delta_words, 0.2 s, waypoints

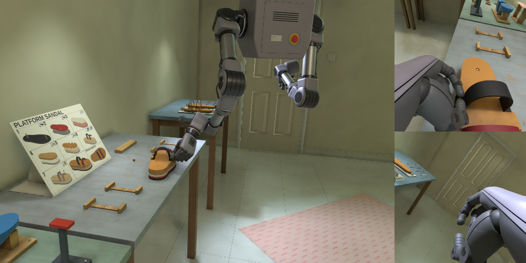R 535 213 1903, 4 91 41, 10 -41 91, 5, tips 16 32 108, 22 61 109, 5 44 74, -11 40 66, -27 38 59. L -103 473 1282, -67 74 2, -16 -17 97, 0, tips 16 -36 108, 22 -55 109, 5 -43 74, -11 -40 65, -27 -37 59. Base. Camera 526, 1 26 97, 100 -3 0

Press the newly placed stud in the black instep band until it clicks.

R right 0 open 1t500501500i500500500m500500499r500500499l500500499 L up 1 away 1 tipnear 1 tipright 8t500497500i500505500m500500500r500500500l500500500 B500500500
